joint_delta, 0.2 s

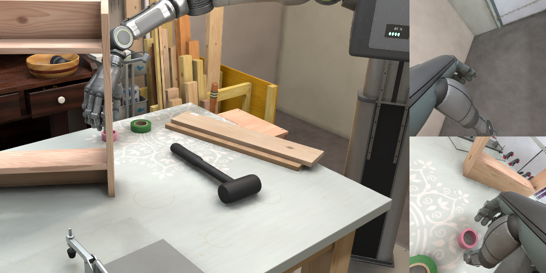R joints -16 79 69 111 -41 -41, 418 -841 60, 0 0 -100, 100 0 0, 68, tips 17 13 148, 26 98 149, 5 99 150, -15 96 145, -33 100 130. L joints 33 51 98 47 -90 15, 688 494 223, 0 0 -100, -100 0 0, 114, tips 18 13 147, 25 -124 148, 5 -124 149, -15 -125 145, -33 -123 122. Torso joints 811. Camera 1721 -225 675, -88 -22 -42, -26 96 4

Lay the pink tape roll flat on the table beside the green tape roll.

R414588542627542477513t500494500i500506500m500506500r500511500l500505500
